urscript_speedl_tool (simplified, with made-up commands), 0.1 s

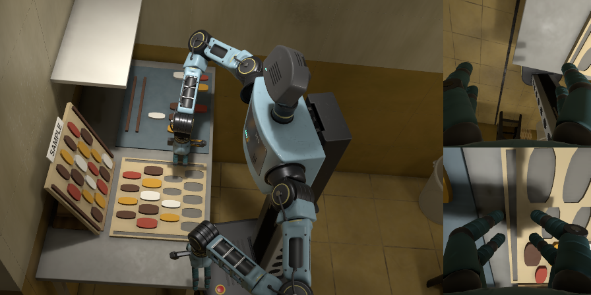R 15 1566 1066, 0 100 -1, -2 -1 -100, 34, tips 19 -25 131, 19 25 131, -19 25 131, -19 -25 131. L 88 1457 587, 0 100 0, -20 0 98, 112, tips 19 66 131, 19 -66 131, -19 -66 131, -19 66 131. Base. Camera 1628, 9 81 58, 99 -11 0

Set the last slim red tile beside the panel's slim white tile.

right: speedl(in_tool([0.027, -0.234, 0.000, 0.00, 0.00, 0.00]), a=5)
right: rq_move(178)
right: set_thumb([0.000, 0.000, 0.000])
right: set_index([0.000, 0.000, 0.000])
right: set_middle([0.000, 0.000, 0.000])
right: set_ring([0.000, 0.000, 0.000])
left: speedl(in_tool([0.000, 0.003, -0.001, 0.00, 0.00, 0.00]), a=5)
left: rq_move(0)
left: set_thumb([0.000, 0.000, 0.000])
left: set_index([0.000, 0.000, 0.000])
left: set_middle([0.000, 0.000, 0.000])
left: set_ring([0.000, 0.000, 0.000])
set_base([0.000, 0.000, 0.00])
